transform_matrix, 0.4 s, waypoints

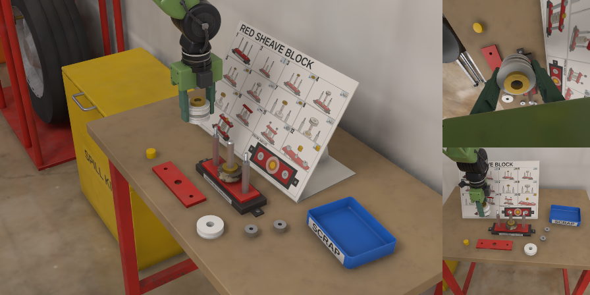R 877 50 140, 0 -1 -100, 98 21 0, 57. Base. Camera 521 -1070 857, 29 77 -57, 94 -34 1
matrix: -0.213 0.977 0.003 0.877 0.977 0.213 -0.006 0.050 -0.006 0.002 -1.000 0.140; gripper: 0.057
base: 0.000 0.000 0.000

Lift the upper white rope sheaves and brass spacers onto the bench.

matrix: -0.213 0.977 0.001 0.859 0.977 0.213 -0.005 0.106 -0.005 0.000 -1.000 0.067; gripper: 0.048
